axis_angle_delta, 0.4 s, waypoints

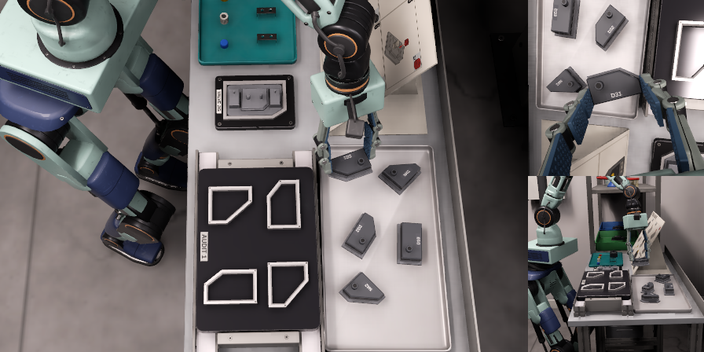R 538 -49 133, 18 -19 -97, -76 -65 -1, 64. Camera 571 -528 1229, -13 34 -93, 94 35 0

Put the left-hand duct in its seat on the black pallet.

position: -0.8 -1.0 0.7; rotation: 0.00 0.02 -1.00 17.2; gripper: 5.4
